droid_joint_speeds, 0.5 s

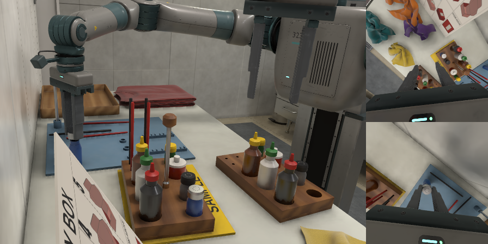R joints 97 30 -106 64 -79 82 -157, 759 -277 102, 0 0 -100, 17 -99 0, 32. L joints 124 36 -110 97 -64 88 -84, 601 201 309, 1 0 -100, 64 -77 1, 57. Torso joints 655. Base. Camera 1044 499 429, -61 -72 -34, -77 63 7

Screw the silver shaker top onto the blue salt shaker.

[-0.02, 0.00, 0.00, 0.00, -0.01, -0.02, 0.00, 0.99, 0.00, 0.00, 0.00, 0.00, 0.00, 0.00, 0.00, 0.55, 0.000, 0.000, 0.000, 0.000]
